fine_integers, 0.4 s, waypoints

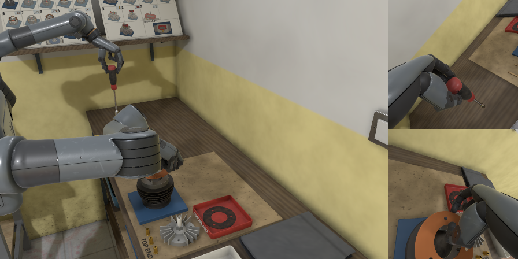R 543 -3 154, 2 10 -99, 79 -61 -4, 11, tips 18 27 108, 25 63 109, 6 45 66, -13 42 58. L 499 447 398, 0 0 -100, -94 34 0, 20, tips 16 -28 124, 25 -67 125, 6 -60 123, -14 -43 57. Base. Camera 223 -862 738, 40 81 -43, 89 -45 -2
54304,-342,15434,-27489,-13400,-1010,1092,1785,2668,10817,2544,6329,10908,560,4491,6556,-1342,4179,5838,49900,44683,39833,-18021,25723,77,1977,1630,-2753,12357,2536,-6733,12498,560,-6028,12306,-1358,-4313,5672,0,0,0

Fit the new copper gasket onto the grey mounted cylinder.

54268,-282,14842,-27440,-13575,-995,0,1883,2969,10619,2546,5937,10749,560,4498,6555,-1321,4102,5902,49904,44731,39844,-18023,25724,76,501,1916,-4159,11972,2440,-5479,12102,460,-5856,12237,-1350,-4322,5674,1,0,-2
